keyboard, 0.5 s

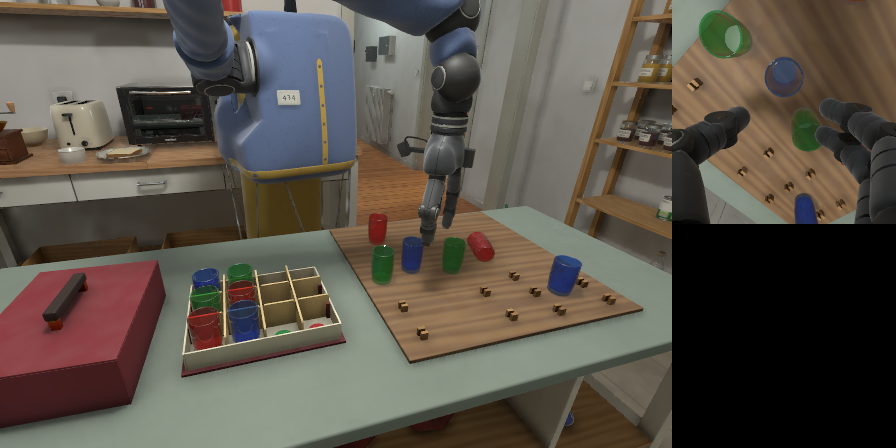R 192 287 620, -1 100 0, 47 1 88, 68, tips 0 -46 177, 15 44 178, -15 44 178. Base. Camera 404, 0 42 91, 100 -1 0

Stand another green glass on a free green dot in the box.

> d45 f7 w12
